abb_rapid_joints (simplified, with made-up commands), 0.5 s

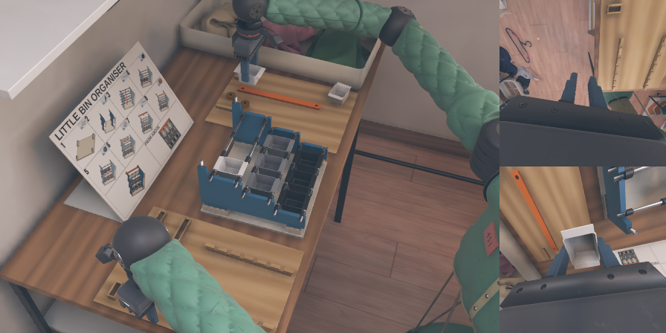R joints 89 78 -68 103 94 -110 48, 664 -603 212, 0 0 -100, 40 92 0, 51. L joints 120 32 -112 89 -66 85 13, 841 134 226, 0 1 -100, -62 -79 -1, 22. Torso joints 490. Camera 679 604 1105, -1 -69 -73, -100 2 0
T_ROB_R: MoveAbsJ [88.7,78.2,-67.7,102.7,93.9,-110.0,48.4], v10, fine, tool0;
T_ROB_R: g_MoveTo 50.9;
T_ROB_L: MoveAbsJ [119.7,32.4,-112.0,89.2,-65.7,85.4,13.0], v10, fine, tool0;
T_ROB_L: g_MoveTo 21.7;
Set_torso [489.8];

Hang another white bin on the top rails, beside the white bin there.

T_ROB_R: MoveAbsJ [92.5,69.9,-67.7,106.5,98.0,-112.8,59.5], v300, fine, tool0;
T_ROB_R: g_MoveTo 47.0;
T_ROB_L: MoveAbsJ [119.7,32.4,-112.0,89.2,-65.7,85.4,13.1], v10, fine, tool0;
